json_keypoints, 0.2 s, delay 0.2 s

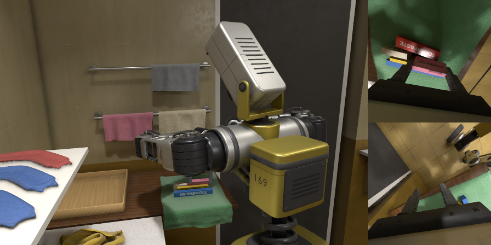R 423 -177 82, 0 0 -100, -84 54 1, 51. L 426 -7 52, -5 8 -100, -28 -96 -6, 79. Base. Camera -528 501 571, 89 -41 -23, -42 -91 -3
{"right": {"points": [423.3, -178.0, 201.6, 452.8, -196.8, 81.3, 393.0, -158.2, 81.8]}, "left": {"points": [432.3, -15.8, 171.9, 412.3, -53.8, 49.5, 440.3, 40.7, 55.3]}, "base": [0.0, 0.0, 0.000]}

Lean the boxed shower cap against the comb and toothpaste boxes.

{"right": {"points": [423.3, -177.9, 201.4, 452.7, -196.7, 81.2, 392.8, -158.1, 81.6]}, "left": {"points": [452.8, -22.8, 168.3, 415.8, -52.2, 48.5, 443.1, 36.6, 54.5]}, "base": [0.1, 0.0, 0.000]}
